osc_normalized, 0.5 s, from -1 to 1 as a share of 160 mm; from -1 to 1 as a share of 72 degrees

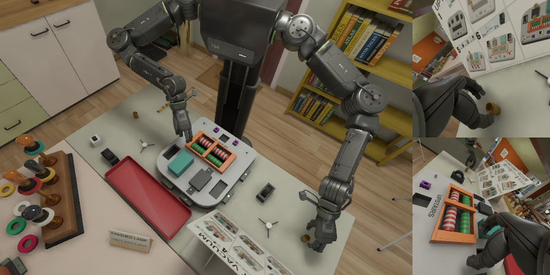R 411 -33 116, 0 0 -100, 69 73 0, 53, tips 12 7 105, 20 72 105, 6 72 105, -8 34 56, -18 33 50. L 534 529 54, 0 0 -100, -92 -40 0, 40, tips 12 -13 104, 20 -66 106, 5 -66 106, -8 -33 56, -18 -33 50. Base. Camera 833 251 813, -52 -24 -82, -47 88 4

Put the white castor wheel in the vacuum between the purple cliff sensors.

[0.317, -0.662, -0.068, -0.002, 0.000, -0.231, -0.32, 0.000, 0.000, 0.000, 0.000, 0.000, 0.000, 0.000, 0.000, 0.000, 0.000, 0.000, 0.000, 0.000, 0.000, 0.000, 0.000, 0.000, 0.000, 0.000, 0.000, 0.000, 0.01, 0.000, 0.000, 0.000, 0.000, 0.000, 0.000, 0.000, 0.000, 0.000, 0.000, 0.000, 0.000, 0.000, 0.000, 0.000, 0.000, 0.000, 0.000]
